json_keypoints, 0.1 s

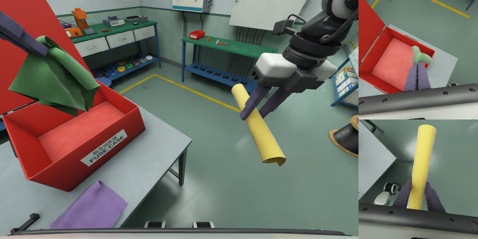R 398 -218 1041, 7 7 -99, -1 -100 -7, 38. L 433 309 1210, 44 -10 -89, -4 -100 8, 3. Base. Head 0 48. Camera 149 0 1299, 67 0 -74, 0 -100 0
{"right": {"points": [389.3, -225.9, 1160.9, 398.3, -188.9, 1043.5, 397.7, -246.4, 1039.5]}, "left": {"points": [380.9, 320.0, 1317.5, 432.8, 297.1, 1211.1, 433.8, 320.1, 1209.1]}, "base": [0.0, 0.0, 0.000], "head": [0.001, 0.837]}

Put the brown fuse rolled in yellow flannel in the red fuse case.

{"right": {"points": [389.0, -225.7, 1162.2, 398.0, -193.5, 1044.5, 397.6, -241.3, 1041.1]}, "left": {"points": [380.6, 320.3, 1317.5, 432.6, 299.0, 1211.0, 433.4, 318.9, 1209.3]}, "base": [0.0, 0.0, 0.025]}
